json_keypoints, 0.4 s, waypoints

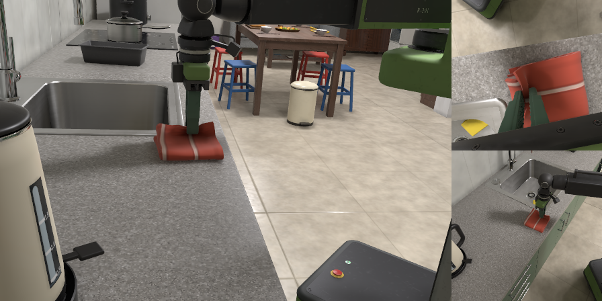R 343 723 951, 3 -3 -100, -76 65 -4, 12. Camera -272 1434 1261, 55 -75 -36, -79 -61 6
{"arm": {"points": [340.3, 726.7, 1070.8, 355.3, 712.9, 951.5, 331.4, 733.5, 950.3]}}

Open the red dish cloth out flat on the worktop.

{"arm": {"points": [349.3, 717.9, 1070.8, 377.4, 693.8, 952.1, 327.1, 736.0, 949.8]}}
